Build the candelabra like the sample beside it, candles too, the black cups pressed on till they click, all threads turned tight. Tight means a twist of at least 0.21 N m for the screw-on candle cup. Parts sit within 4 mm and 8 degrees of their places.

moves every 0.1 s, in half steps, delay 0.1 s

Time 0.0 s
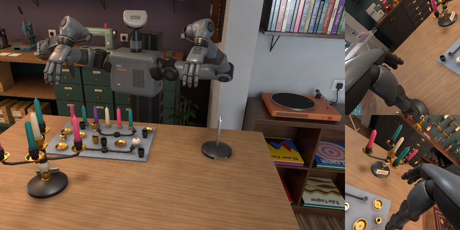C526 R392593520500600501471501404096t517487622i529606624m506607625r482607621e340584602 L525589522500600500528500596096t517513622i529394623m506393625r482393621e574602598

hold
R500496500 L500496500
R500490500e500490500 L500490500e500490500
R500480500e500478500 L500480500e500480500
R499470502e500468500 L499470502e500470500
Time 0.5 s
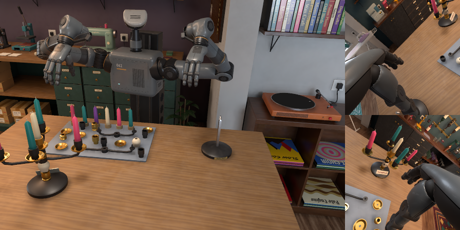C526 R392591520500600501471501404096t517487622i529606624m506607625r482607621e340582602 L525587522500600500528500596096t517513622i529394623m506393625r482393621e574600598

R499460502e500462500 L499460502e500462500
R500452500e503456499 L499452502e498454499
R500452500e503458499 L500452500e499456497
R500460500e501462498 L500460500e501460498
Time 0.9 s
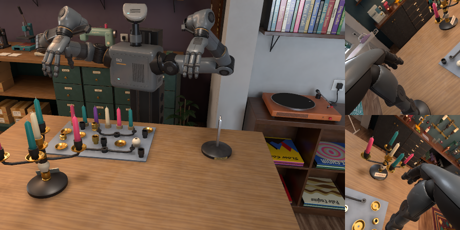C526 R392582520500600501471501404096t517487622i529606624m506607625r482607621e341575602 L525578522500600500528500596096t517513622i529394623m506393625r482393621e574593597

R500458500e500460500 L500458500e500458500
R500462500e500460500 L500460500e500460500
R499460502e500460500 L500460500e500460500
R500458500e500460500 L500458500e500458500
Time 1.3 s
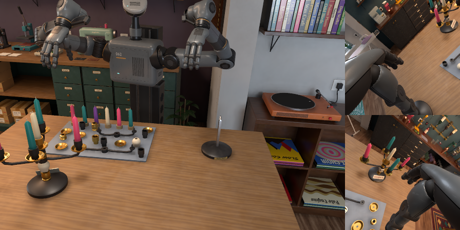C526 R392572520500600501471501404096t517487622i529606624m506607625r482607621e341565601 L525569522500600500528500596096t517513622i529394623m506393625r482393621e574582597

R500460500e500460500 L500458500e500460500
R500462500e500462500 L500462500e500462500
R500464500e500462500 L500464500e500464500
R500462500e500462500 L500464500e500464500
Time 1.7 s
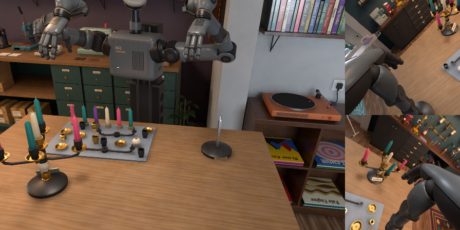C526 R392565520500600501471501404096t517487622i529606624m506607625r482607621e341558601 L525561522500600500528500596096t517513622i529394623m506393625r482393621e573576597

R499464502e500462500 L499462502e500462500
R499460502e500462500 L499460502e500460500
R500460500e500462500 L500460500e500462500
R500464500e500462500 L500464500e500464500
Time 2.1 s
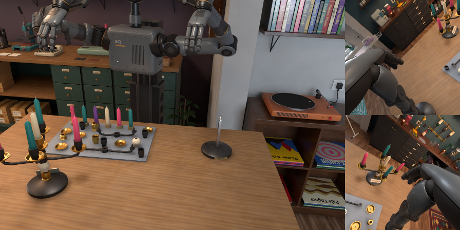C526 R392556520500600501471501404096t517487622i529606624m506607625r482607621e341550601 L525553522500600500528500596096t517513622i529394623m506393625r482393621e574567597

R500464500e500462500 L500464500e500462500
R500462500e500462500 L500462500e500462500
R500462500e500462500 L500462500e500462500
R500462500e500462500 L500462500e500462500
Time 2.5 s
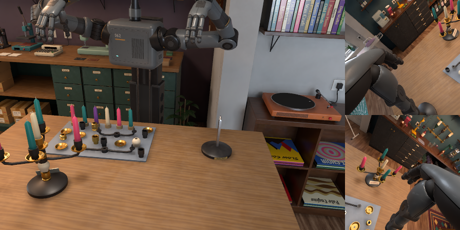C526 R392547520500600501471501404096t517487622i529606624m506607625r482607621e341540601 L525544522500600500528500596096t517513622i529394623m506393625r482393621e574557597

R500462500e500462500 L500460500e500462500
R500462500e500462500 L499462502e500462500
R499464502e498464499 L499464502e502464501
R499470502e497464503 L500470500e501466503
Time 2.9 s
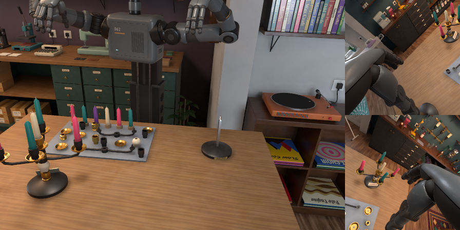C526 R392540520500600501471501404096t517487622i529606624m506607625r482607621e341533601 L525536522500600500528500596096t517513622i529394623m506393625r482393621e574551597

R500478500e497470503 L500478500e501474503
R500488500 L500490500
L500496500
hold
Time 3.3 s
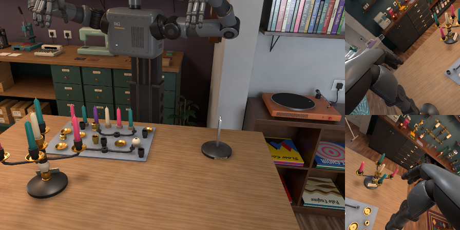C526 R392537520500600501471501404096t517487622i529606624m506607625r482607621e340527602 L525533522500600500528500596096t517513622i529394623m506393625r482393621e574546598

hold
hold
hold
B500500506
B500500521
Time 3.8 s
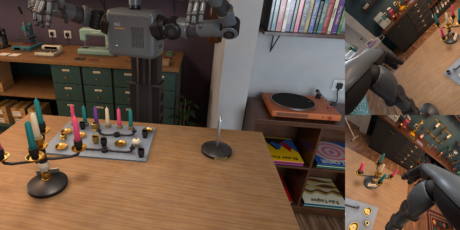C526 R392536520500600501471501404096t517487622i529606624m506607625r482607621e340528601 L525533522500600500528500596096t517513622i529394623m506393625r482393621e574546598

L502500501 B500500540
R507498498 B500500554
B500500556
L508500503 B500500549
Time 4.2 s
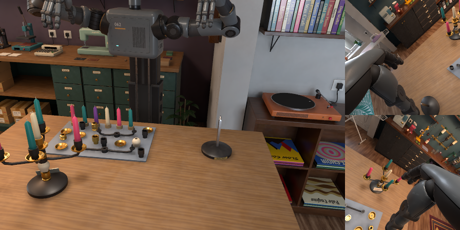C526 R404537514500600501480501402096t517487622i529606624m506607625r482607621e345528591 L537532530500600500518500598096t517513622i529394623m506393625r482393621e578546609

B500500532
R491500501 B500500512
R487502502 L486496497
L489498496
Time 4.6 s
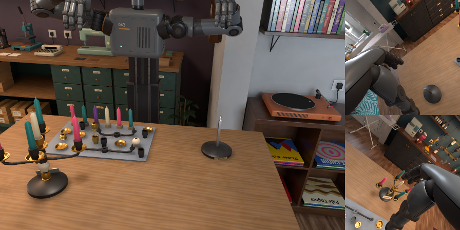C526 R421536510499600501491501400096t517487622i529606623m506607625r482607621e353527579 L551533540499600500508500600096t517513622i529394623m506393625r482393621e582546623

R496500499
hold
hold
hold
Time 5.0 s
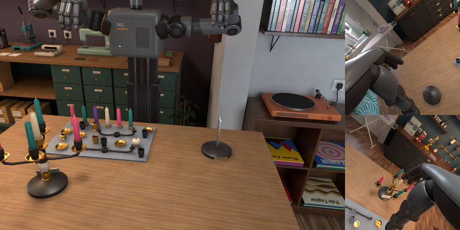C526 R418537510500600501490501401096t517487622i529606623m506607625r482607621e352528580 L548532538500600500508500600096t517513622i529394623m506393625r482393621e581546622

hold
hold
hold
hold
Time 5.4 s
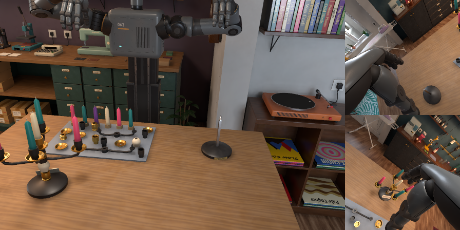C526 R419536510500600501490501400096t517487622i529606623m506607625r482607621e352528580 L549533539500600500508500600096t517513622i529394623m506393625r482393621e582546622

Lr500502501
Lr502525501
Lr505554485
Lr504558459
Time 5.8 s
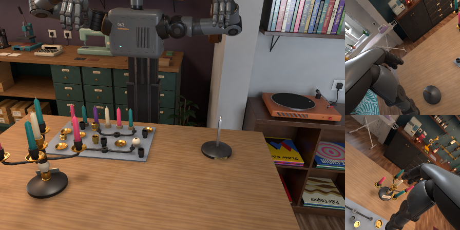C526 R419536510500600501490501400096t517487622i529606623m506607625r482607621e352528580 L549533539500600500508500600096t517513622i529394623m506393625r483401623e582546622

Lr502537448
hold
hold
Lr500500495
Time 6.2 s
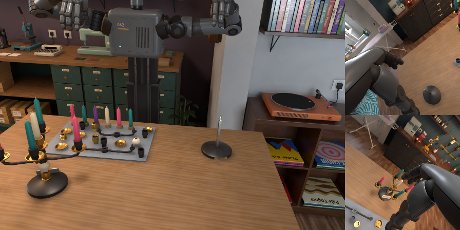C526 R419536510500600501490501400096t517487622i529606623m506607625r482607621e352528580 L549533539500600500508500600096t517513622i529394623m506393625r487460570e582546622

hold
Le500514487
Le499520474
Le498524470
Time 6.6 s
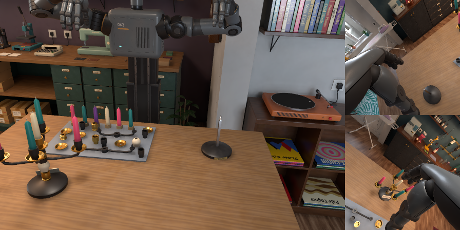C526 R419536510500600501490501400096t517487622i529606624m506607625r482607621e352528580 L549533539500600500508500600096t517513622i529394623m506393625r487460567e581548619

Le497530465
Le496532464
Le494530464
L500500500e490530456
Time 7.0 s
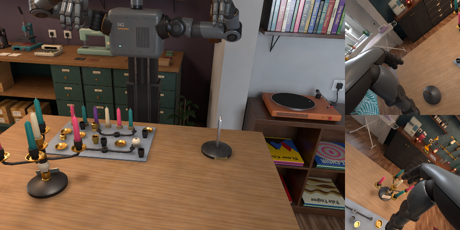C526 R419536510500600501490501400096t517487622i529606624m506607625r482607621e352528580 L549533539500600500508500600096t517513622i529394623m506393625r487460567e581553614

Le487530453
Le488528462
hold
hold
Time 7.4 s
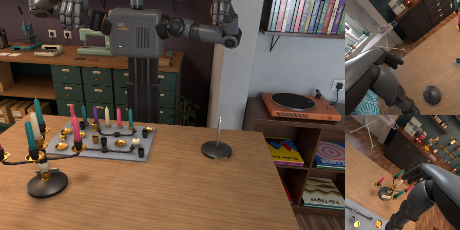C526 R419536510500600501490501400096t517487622i529606623m506607625r482607621e352528580 L549533538500600500508500600096t517513622i529394623m506393625r487460567e578560604

hold
R485510507 Lt500497501i500503501m500503500
R466522511498500499500 Lt500491502i499508501m500509500
R445536517497502497500 Lt500488502i499511501m500512500e504492512
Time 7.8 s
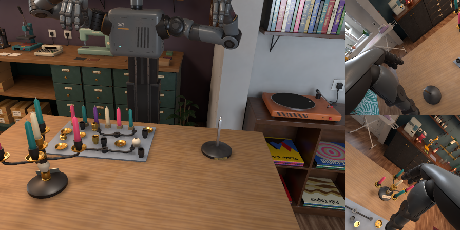C526 R417538511500600500490500400096t517487622i529606623m506607625r482607621e349529582 L549533539500600500508500600096t517511622i529396624m506395625r487460567e578560604

R428544523495504496500 L496496501t500490501i499512500m500512500
R415552530494504494500 L485486501t500489500i499511500m500512500e508474520
R411558530492504493500 L472480501499504502500t500491500i499511500m500512500e508456526
R408562531490504492500 L449492499501508504500t500490500i499512500m500512500e508454531
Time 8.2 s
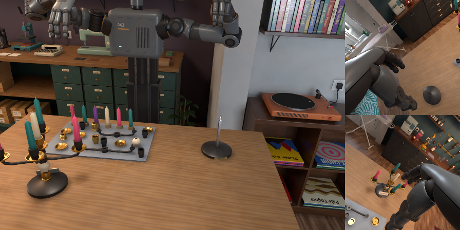C526 R404546514503600497488497401096t517487622i529606623m506607625r482607621e338533594 L548532538500600500508500600072t517498624i527410625m506409625r487460567e579556607

R410562532489504494500 L427514496500512506500t500490500i499511500m500512500e503470516
R413562531491504495500 L413534493500514506500t500491500i500505500m500505500
R414562527492504493500 L408548491501516509500t500502500i500501500m500501500
R424558524494502494500 L408554491503518510500t500489499i499508499m500507499r500500499
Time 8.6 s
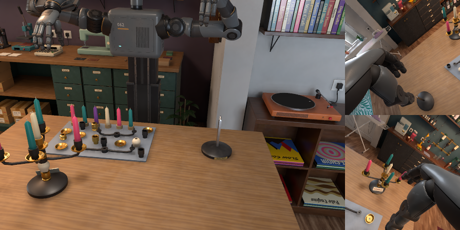C526 R382562522508599488484490402096t517487622i529606623m506607625r482607621e329528629 L531535537496600501518500598046t517486624i526423625m506423625r487460567e580550610

R436552520495502496500 L410558491502520511500t500500499i500502500m500502500r500499500
R452542515495502496500 L412560492502520511500t500496499m500501500r500500501
R469532508 L412562492502520511500r500500501
R486518504 L412564492502522511500
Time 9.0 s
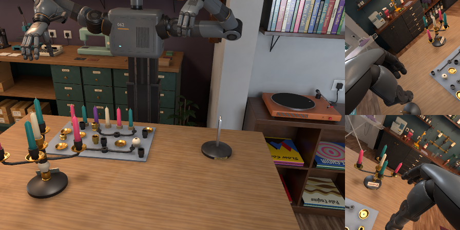C526 R370571525511598485483487402096t517487622i529606623m506607625r482607621e332521640 L514546536490599504530499595041t517483623i526426625m506426624r487459567e580550609

R496508501 L412566492502522511500
L412566492502522511500
L413566493504522512500e489474471
L415566493504522512500e484510448
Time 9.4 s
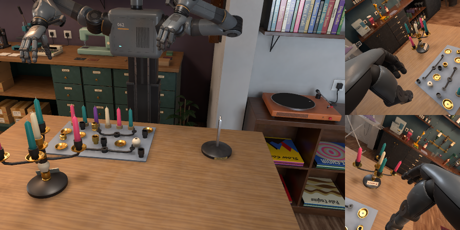C526 R368574526512598484483486402096t517487622i529606623m506607625r482607621e333520642 L495560534484598509545499589040t517482623i526425625m506425624r487460567e579545607

L416566492504522512500e480554429
L414568491505524510500e472570422
L414570491505524510500
L413572493505524510500
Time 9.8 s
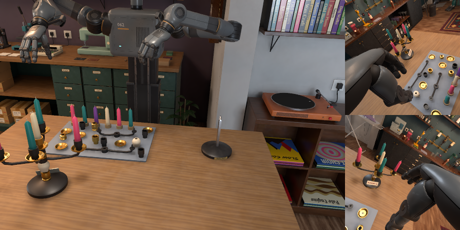C526 R368574526511598484483486402096t517487622i529606623m506607625r482607621e333520642 L477575533479596517559499581040t517482623i526425625m506425624r487460567e575552593

L414572497507524511500
L416572498507522509500
L418574497506522508500
L419576495506522508500
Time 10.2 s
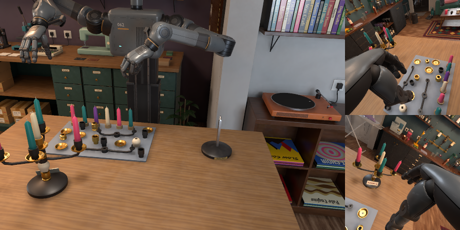C526 R368574526511598484483486402096t517487622i529606623m506607625r482607621e333520642 L459590532476593526572499570040t517482623i526425625m506425624r487460567e565567580

L421578495508522507500
L422578498508522507500
L423580501506522506500
L425582501506522506500
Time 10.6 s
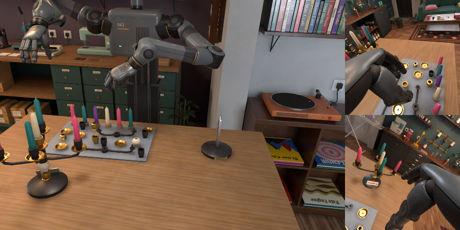C526 R368574526511598484483486402096t517487622i529606623m506607625r482607621e333520642 L442607532476590536582499557040t517482623i526425625m506425624r487460567e551579571

L427584502506522506500
L431588503507520505500
L436590507509518505500
L442590509507518505500
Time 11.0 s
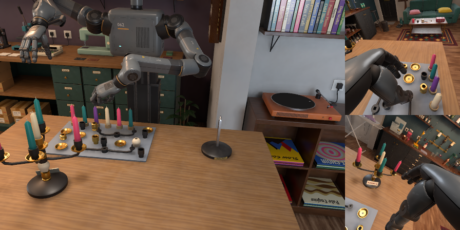C526 R368574526511598484483486402096t517487622i529606623m506607625r482607621e333520642 L425628532480586546591499541040t517482623i526425625m506425624r487460567e532589566

L447592513507518505500
L459586515506514502500
L471578515506512502500
L483562513504508501500
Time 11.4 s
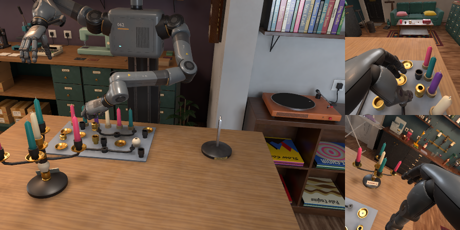C526 R368574526511598484483486402096t517487622i529606623m506607625r482607621e333520642 L416645535483583553595500530040t517482623i526425625m506425624r487460567e520594566

L490546511502506501500
L497526508
hold
hold
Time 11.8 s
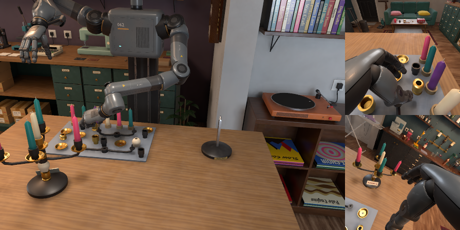C526 R368574526512598484483486402096t517487622i529606623m506607625r482607621e333520642 L413655538486582556597500525040t517482623i526425625m506425624r487460567e513597567

hold
L497512514
L494524530
L491528537
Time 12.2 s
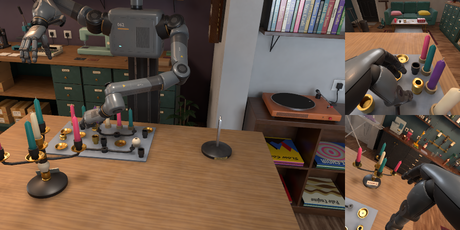C526 R368574526512598484483486402096t517487622i529606623m506607625r482607621e333520642 L413656539486582556597500525040t517482623i526425625m506425624r487460567e514598568

L492526535
L494522530
L495514520e503504503
L497508509
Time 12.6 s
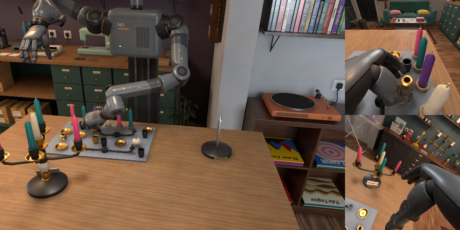C526 R368574526512598484483486402096t517487622i529606623m506607625r482607621e333520642 L411662546486582555597500525040t517482623i526425625m506425624r487460567e514601571

hold
L500500500
hold
Lt500498500i500503500m500503500
Lt500495501i499506500m500505500
Lm500505500
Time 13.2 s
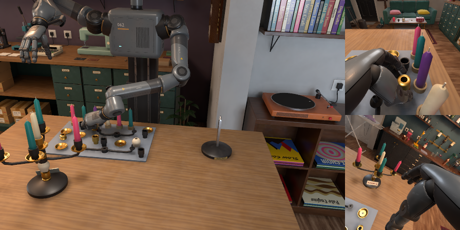C526 R368574526512598484483486402096t517487622i529606623m506607625r482607621e333520642 L411663547486582555597500525039t517481623i526426625m506426624r487460567e514601571

Lt500496500i499506500m500505500
Lt500495500i499506500m500505500
Lt500495500i499506500m500505500
Lt500495500i500501500m500505500
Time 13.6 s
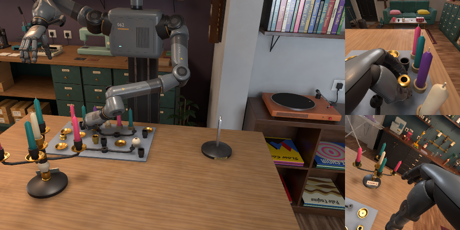C526 R368574526512598484483486402096t517487622i529606623m506607625r482607621e333520642 L411663547486582555597500525026t517476624i525433625m506432625r487460567e514601571

Lt500497499i500503499m500501499
Lt500491497i500506498m500503498r500500498
Lt501488497i499508498m500504498r500500497
L500498500r500500497
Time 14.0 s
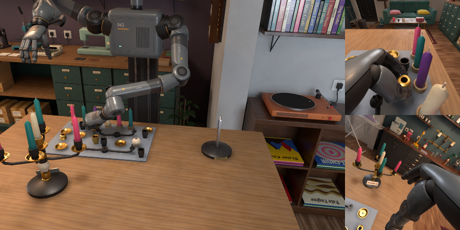C526 R368574526512598484483486402096t517487622i529606623m506607625r482607621e333520642 L411663547486582555597500525023t517474623i525435625m506435624r487460566e514601571

L503482499m500504499r500500497
L509462499r500500497
L530446494500494500500r500500497
L553438487500490500500
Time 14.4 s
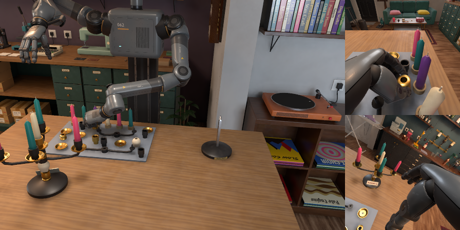C526 R368574526512598484483486402096t517487622i529606623m506607625r482607621e333520642 L412659547486582555597500525022t516474623i525435625m506435624r487460563e516600570

L578440483500486500500t502488497i499508498m500504499r500500497
L593448482502482501500t502486496i499509497m500505498
L601454478502480501500t502484496i499510497m500506498r500499497
L602460476500480500500e592468533
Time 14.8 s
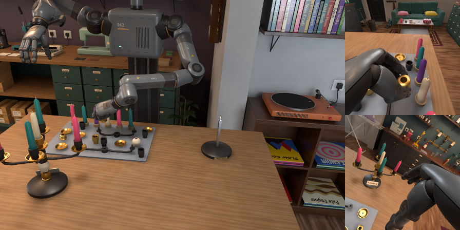C526 R368574526512598484483486402096t517487622i529606623m506607625r482607621e333520642 L427647544480582553593500536022t516473623i525435625m506435624r487460559e534597573

L602464476500480500500t503485496e587464535
L604466477502480501500r500499499e583464542
L605468478502478501500e576462548
L605470478500478500500e571458551
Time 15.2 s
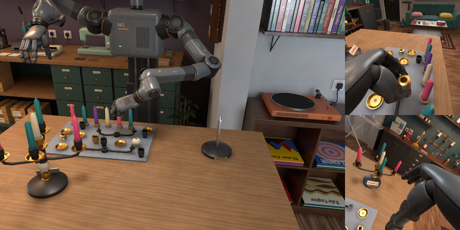C526 R368574526512598484483486402096t517487622i529606623m506607625r482607621e333520642 L449639539471582549586500550021t517473623i525435625m506436624r487458557e554590581

L607472478501478498500e565454550
L605474478503476499500e557452550
L606474476502476501500e552448552
L606474476500476500500e545446552
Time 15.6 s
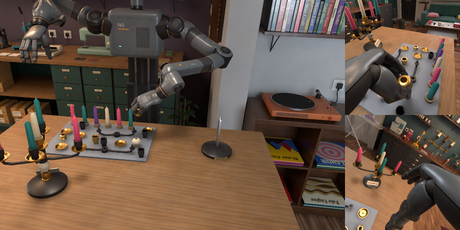C526 R368574526512598484483486402096t517487622i529606623m506607625r482607621e333520642 L472632534463582543576500565021t517474623i525435625m506436624r487458557e568580593

L605474478500476500500e538446549
L605476478502476501500e531446545
L605478478502476501500
L606478476501476498500
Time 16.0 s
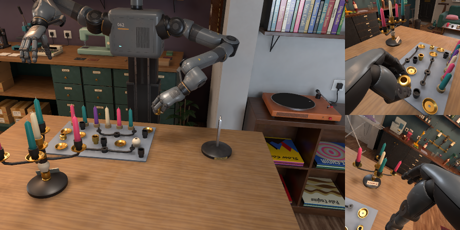C526 R368574526512598484483486402096t517487622i529606623m506607625r482607621e333520642 L497626528454582535561500579021t517474623i525435625m506436624r487458557e578565606

L606478476501478498500
L606478476500478500500
L605478478500476500500e508460526
L608478477502478501500e507462522
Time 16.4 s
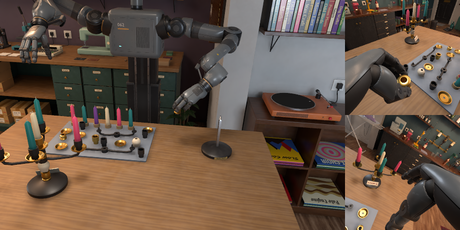C526 R368574526512598484483486402096t517487622i529606623m506607625r482607621e333520642 L517622523450582527548500588021t517474623i525435625m506436624r487458557e580559612

L608478477502478501500
L606480476500478500500
L605482478501480498500
L602482476501482498500
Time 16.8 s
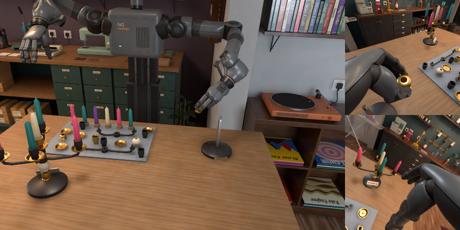C526 R368574526512598484483486402096t517487622i529606623m506607625r482607621e333520642 L541617518445582518532500595021t517474623i525435625m506436624r487458557e581553616

L592486479500484500500e501504498
L581488482500486500500e498506493
L562494486500490500500e498510489
L542498489500494500500
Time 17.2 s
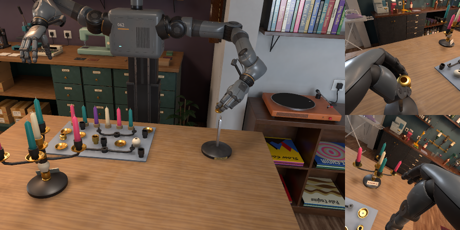C526 R368574526512598484483486402096t517487622i529606623m506607625r482607621e333520642 L561614514444582512520500598021t517474623i525435625m506436624r487458557e581554616

L521500495
hold
L499500502
L499500502
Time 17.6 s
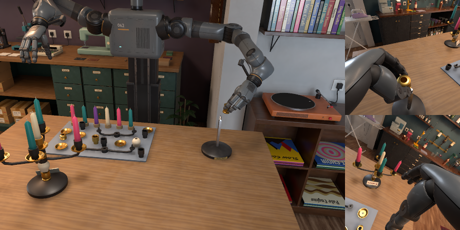C526 R368574526511598484483486402096t517487622i529606623m506607625r482607621e333521642 L567614512443582510518500598021t517474623i525435625m506436624r487458557e581555615

L497500501499500497500
L482504502499500491500
L464510504496500486500
L469518504496500488500
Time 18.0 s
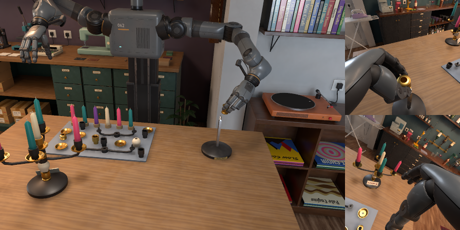C526 R369574526511598484483486402096t517487622i529606623m506607625r482607621e333521642 L563616512448585509518500598021t517474623i525435625m506436624r487458557e581552616

L482524502498500493500
L494528500499500496500
L498532499
L502540501
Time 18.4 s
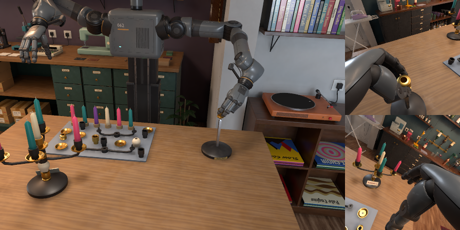C526 R368574526512598484483486402096t517487622i529606623m506607625r482607621e333521642 L561621513452587509518500598021t517474623i525435625m506436624r487458557e581553616

L502546501
L500554500
L498564499e493540489
L498570499
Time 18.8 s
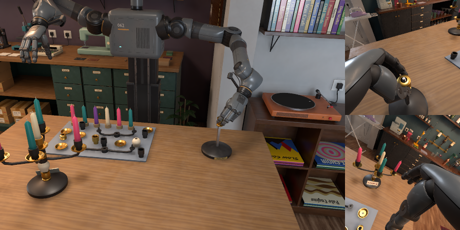C526 R368574526512598484483486402096t517487622i529606623m506607625r482607621e333521642 L561632513451587509518500598021t517474623i525435625m506436624r487458557e581560615

L501570498
L501570498500498500500
R497500501 L499562497
L496550499
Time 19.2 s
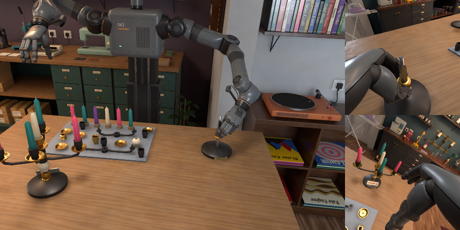C526 R369574526512598484483486402096t517487622i529606623m506607625r482607621e333520642 L561647513451587509518500598021t517474623i525436625m506436624r487458557e578570613

L498538499498500499500t503484496m500503499r500499500
L499528497
L499520497
R501500498 L501512498
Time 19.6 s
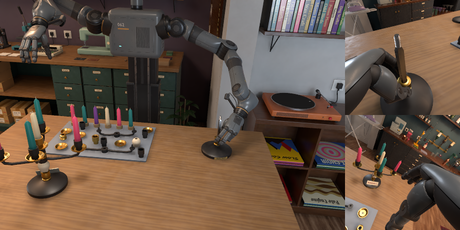C526 R368574526512598484483486402096t517487622i529606623m506607625r482607621e333520642 L561655513451587508518501598021t518474624i525436625m506437624r486457557e576577611

L501508498
L501504498
hold
hold
hold
